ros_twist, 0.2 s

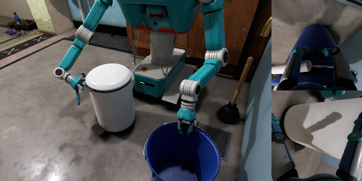R 507 -254 217, -16 87 -46, 63 45 63, 126, tips 0 -105 99, 104 0 100, 0 104 100, -104 0 100. L 545 357 211, 42 11 -90, -79 54 -30, 9, tips 0 18 122, 16 0 120, 0 -5 123, -6 0 122. Camera 1060 454 871, -65 -43 -62, -51 86 -7

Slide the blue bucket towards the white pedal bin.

right_twist: {linear: {x: 0.000, y: 0.000, z: 0.000}, angular: {x: 0.00, y: 0.00, z: 0.00}}
right_gripper: {position: 0.126}
right_thumb: {thumb_x: 0.000, thumb_y: 0.000, thumb_z: 0.000}
right_index: {index_x: 0.000, index_y: 0.000, index_z: 0.000}
right_middle: {middle_x: 0.000, middle_y: 0.000, middle_z: 0.000}
right_ring: {ring_x: 0.000, ring_y: 0.000, ring_z: 0.000}
left_twist: {linear: {x: 0.026, y: -0.153, z: 0.000}, angular: {x: 0.01, y: -0.04, z: -0.26}}
left_gripper: {position: 0.000}
left_thumb: {thumb_x: 0.000, thumb_y: 0.000, thumb_z: 0.000}
left_index: {index_x: 0.000, index_y: 0.000, index_z: 0.000}
left_middle: {middle_x: -0.003, middle_y: 0.000, middle_z: -0.005}
left_ring: {ring_x: 0.000, ring_y: 0.000, ring_z: 0.000}
